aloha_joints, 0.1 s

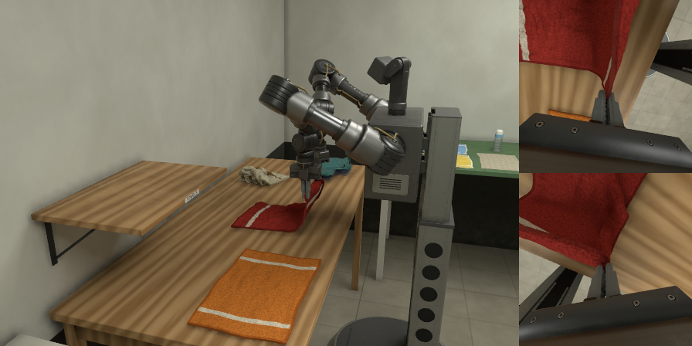R joints 123 12 -116 135 -54 13 -12, 354 -110 164, -3 0 -100, 66 -75 -2, 4. L joints 123 15 -114 138 -56 12 120, 349 126 166, -3 0 -100, -100 -2 3, 3. Torso joints 694. Base. Camera -24 1668 765, 32 -89 -31, -94 -34 -2
[2.138, 0.264, -1.998, 2.406, -0.979, 0.211, 2.099, 0.03, 2.147, 0.213, -2.017, 2.358, -0.947, 0.224, -0.210, 0.03, 0.694, 0.000, 0.000, 0.000]

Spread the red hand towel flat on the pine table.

[2.108, 0.257, -1.999, 2.438, -0.964, 0.193, 2.133, 0.05, 2.117, 0.201, -2.010, 2.386, -0.940, 0.214, -0.172, 0.02, 0.693, 0.000, 0.000, 0.000]
